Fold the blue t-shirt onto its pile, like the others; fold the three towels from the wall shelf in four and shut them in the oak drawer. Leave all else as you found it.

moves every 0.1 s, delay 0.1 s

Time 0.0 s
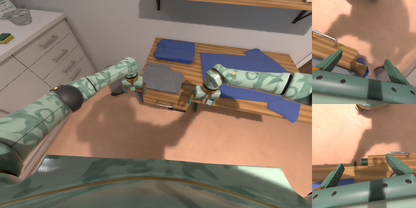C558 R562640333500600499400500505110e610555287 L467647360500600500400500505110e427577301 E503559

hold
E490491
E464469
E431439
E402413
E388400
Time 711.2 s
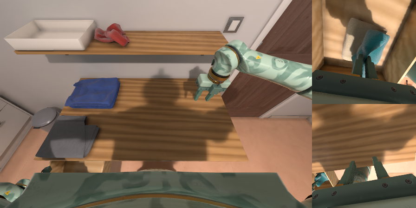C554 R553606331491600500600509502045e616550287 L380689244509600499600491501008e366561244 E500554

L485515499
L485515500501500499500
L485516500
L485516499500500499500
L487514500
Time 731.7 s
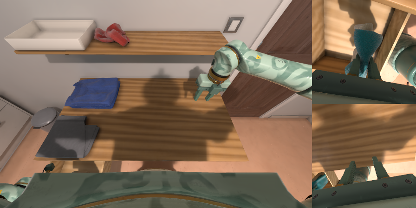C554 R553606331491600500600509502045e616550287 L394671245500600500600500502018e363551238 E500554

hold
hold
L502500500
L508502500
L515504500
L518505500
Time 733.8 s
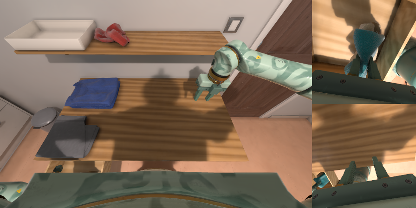C554 R553606331491600500600509502045e616550287 L393685245506600500600494502018e366562243 E500554

L481514499500500498500
L481514500500500498500
L481514500
L483513500500500499500
L490508500500500499500
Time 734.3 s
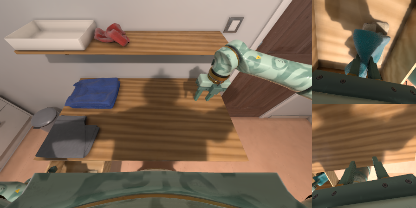C554 R553606331491600500600509502045e616550287 L383693245509600500600491502018e368567244 E500554

L497502499
hold
L500499500
hold
hold
L500499500500500499500
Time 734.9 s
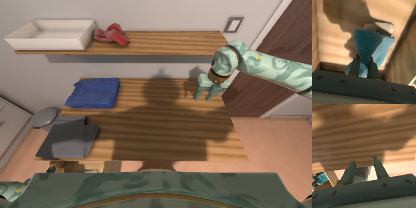C554 R553606331491600500600509502045e616550287 L380695245510600499600490501018e369569244 E500554

hold
hold
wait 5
L495506499
L489511499500500499500
L486512500
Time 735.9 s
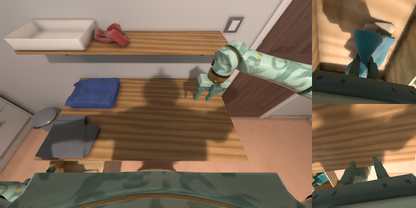C554 R553606331491600500600509502045e616550287 L379696245510599499599490501018e369570244 E500554

L486512500500500499500
L486513500500500499500
L486513500501500499500
L486513499
L487513499
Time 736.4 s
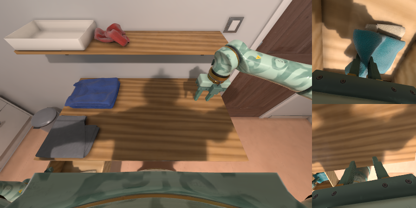C554 R553606331491600500600509502045e616550287 L371704245512599500599488501018e374577244 E500554

L492509500
hold
hold
hold
hold
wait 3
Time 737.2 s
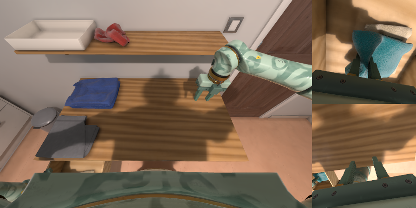C554 R553606331491600500600509502045e616550287 L368707245512599500599488501018e377582244 E500554

hold
L496499500500500501515
L492498500500500502537
L488496500500500504500
L486494500500500506500
L490487499500500505500
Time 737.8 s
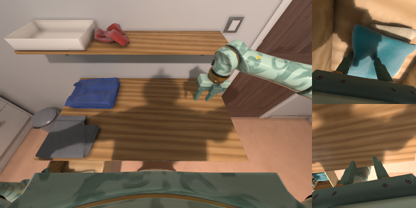C554 R553606331491600500600509502045e616550287 L364706245508600500600492501055e376581244 E500554

L495479499499500504500
L498475500499500504500
L500475501500500503497
L505475503500500503500
L512475507500500502500
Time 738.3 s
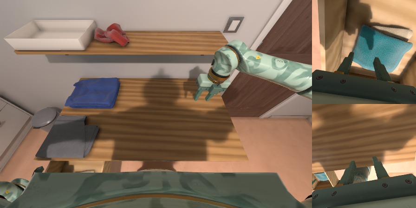C554 R553606331491600500600509502045e616550287 L362695245500600500600500501052e369569244 E500554

L516475509500500502500
L516475509500500502496e492475498
L516475508500500502500e493479493
L517475508500500502500e494481489
L517475509500500503500e494481484
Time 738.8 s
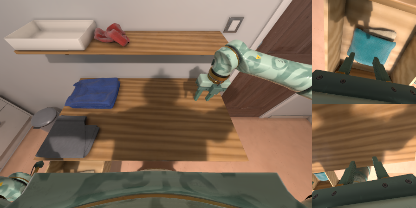C554 R553606331491600500600509502045e616550287 L370681250495600500600505502048e365555245 E500554

L516475509500500503496
L515475509500500502500
L515477509500500502500
L509486505
hold
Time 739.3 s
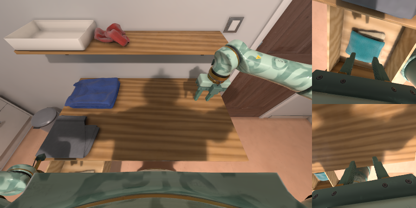C554 R553606331491600500600509502045e616550287 L379668254490600500600510502044e362546238 E500554

hold
hold
L502491517502500499500
L504483534504500499500
L504480540505501499500
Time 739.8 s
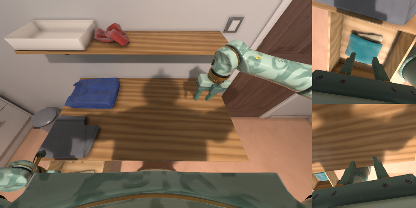C554 R553606331491600500600509502045e616550287 L379665260491600502600509502044e362545237 E500554

L504480540505501499500
L504479541505500499500
L504480540505500499500
L504480540505500499500
L504480540505500499500
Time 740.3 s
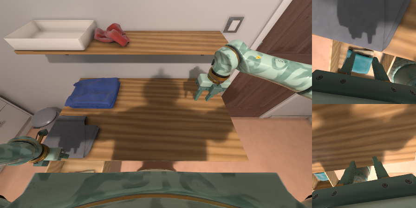C554 R553606331491600500600509502045e616550287 L381654282493599511600507502044e362543237 E500554

L504479540506500499500
L505479539506500499500
L512476536505501499500
L520473534504501499500
L524472533503500499500
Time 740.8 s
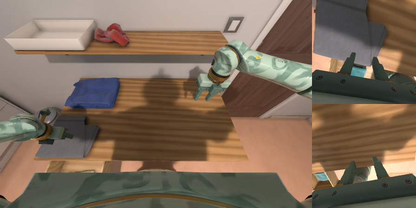C554 R553606331491600500600509502045e616550287 L386641302495598520600505502044e362543240 E500554

L525472532503500499500
L525471533504500499500
L524472533504500499500e504501521
L523472532504500499500e505497524
L524471532504500499500e506498524
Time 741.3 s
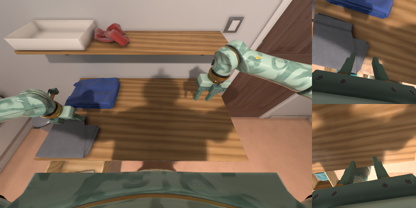C554 R553606331491600500600509502045e616550287 L400626321497596527600503502044e364545250 E500554

L524471532503501499500
L524472532503501499500
L524472533504500499500
L524471532504500498500
L523467529504500498500
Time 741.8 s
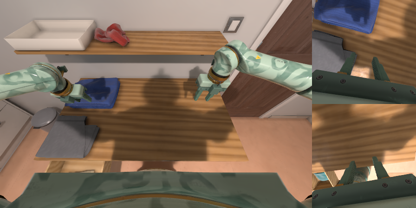C554 R553606331491600500600509502045e616550287 L413610338499594533600500501044e368544264 E500554

L521463525505501498500
L520461523506501497500
L520461522505500497500
L520461522505500497500
L520461523505501497500
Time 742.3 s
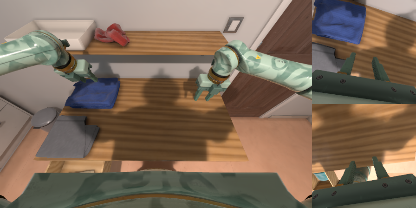C554 R553606331491600500600509502045e616550287 L424590352504591541600495501044e373540275 E500554

L520461523505501498500e512485517
L520461523506500498500
L520461523506500497500
L520462524505501497500
L521472528505501498500
